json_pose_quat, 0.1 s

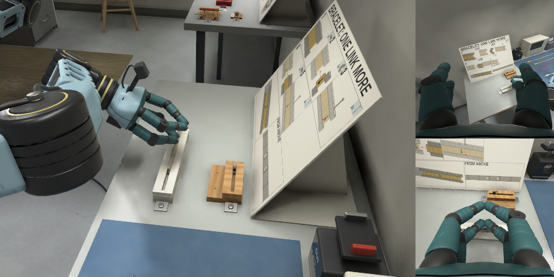R 483 69 88, 85 -14 -50, -15 -99 1, 0, tips 19 -7 131, 19 6 131, -19 6 131, -19 -7 131. L 386 309 393, 84 -46 -30, -51 -85 -15, 112, tips 19 66 131, 19 -66 131, -19 -66 131, -19 66 131. Base. Camera 461 -543 527, 11 79 -60, 99 -11 3
{"right": {"position": [0.483, 0.069, 0.088], "rotation": [0.042, 0.864, -0.065, 0.498], "gripper": 0.000, "thumb": [0.019, -0.007, 0.131], "index": [0.019, 0.006, 0.131], "middle": [-0.019, 0.006, 0.131], "ring": [-0.019, -0.007, 0.131]}, "left": {"position": [0.386, 0.309, 0.393], "rotation": [0.101, 0.763, -0.257, 0.585], "gripper": 0.112, "thumb": [0.019, 0.066, 0.131], "index": [0.019, -0.066, 0.131], "middle": [-0.019, -0.066, 0.131], "ring": [-0.019, 0.066, 0.131]}, "base": [0.000, 0.000, 0.000]}

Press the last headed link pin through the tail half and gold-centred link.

{"right": {"position": [0.483, 0.068, 0.083], "thumb": [0.019, -0.004, 0.129], "index": [0.019, 0.002, 0.129], "middle": [-0.019, 0.002, 0.129], "ring": [-0.019, -0.002, 0.129]}, "left": {"rotation": [0.101, 0.762, -0.258, 0.585]}}
